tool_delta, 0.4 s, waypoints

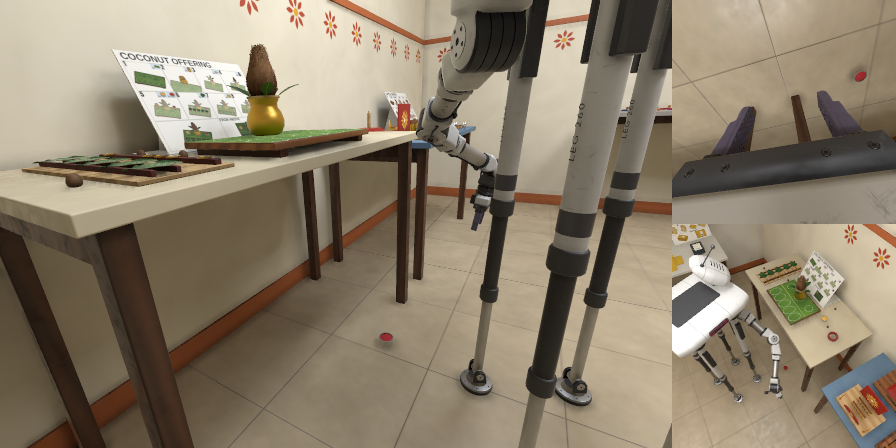R 529 435 1177, -15 99 8, -55 -2 -83, 80. Base. Camera 866, -2 33 94, 100 5 0

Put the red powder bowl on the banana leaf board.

R516498594 B500500500
